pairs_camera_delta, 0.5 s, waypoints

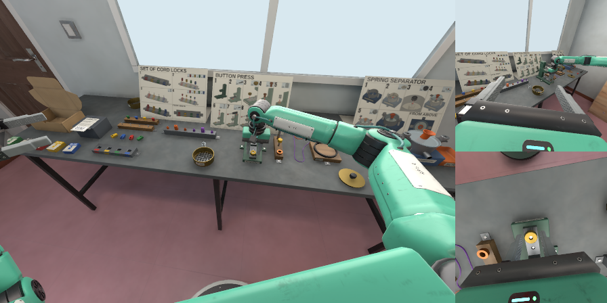R 118 0 766, 0 72 70, -99 -9 9, 38. L -483 -59 430, 76 -40 51, 64 58 -50, 110. Camera 587, 0 -71 -70

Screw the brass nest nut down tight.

R: position x=+0 y=+0 z=+0 rotation rx=+0.0 ry=-31.1 rz=-30.5 grip=-15 | L: position x=+0 y=+0 z=+0
